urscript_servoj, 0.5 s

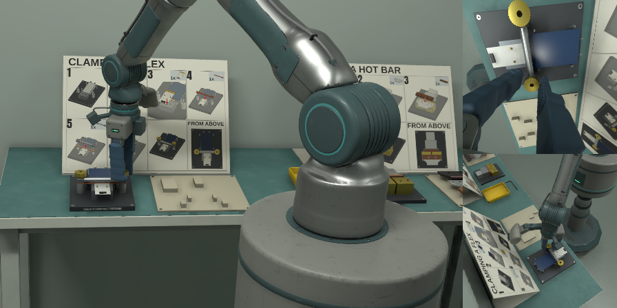R joints -29 54 86 -6 38 150, 601 291 61, 7 -4 -100, 89 -44 8, 32. Torso joints 286. Camera -1053 498 727, 90 -25 -34, -24 -97 7
servoj([-0.4976, 0.9385, 1.4939, -0.1108, 0.6627, 2.6163])
rq_move(166)
set_torso([0.286])

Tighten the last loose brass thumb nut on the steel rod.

servoj([-0.4863, 0.9328, 1.5073, 0.0353, 0.6137, 1.2763])
